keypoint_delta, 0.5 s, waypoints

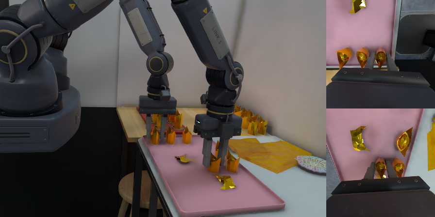R 153 293 679, 0 100 0, 93 0 36, 32. L -2 293 849, 0 100 0, -99 0 -14, 32. Base. Camera 322, 2 24 97, 100 -8 0

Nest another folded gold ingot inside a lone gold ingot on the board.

R492426532505500502496500499 L496427534503499500494500500 B500500500
